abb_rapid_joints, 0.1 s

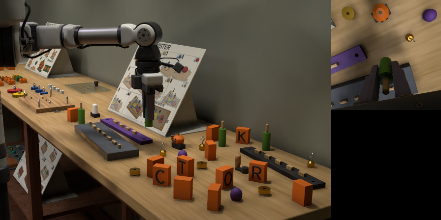R joints -116 86 89 119 93 93 143, 474 356 104, 0 0 -100, 56 -83 0, 20. Torso joints 652. Base. Camera 850 -920 434, -24 94 -23, 97 25 0
MoveAbsJ [-116.3,86.2,88.6,119.0,92.6,92.8,143.2], vmax, fine, tool0;
g_MoveTo 20.5;
Set_torso [652.4];
Set_base [0.0,0.0,0.0];

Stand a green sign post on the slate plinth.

MoveAbsJ [-116.2,86.1,86.6,119.0,91.7,94.6,143.1], vmax, fine, tool0;
g_MoveTo 0.5;
Set_torso [657.0];
Set_base [-0.2,0.1,0.0];
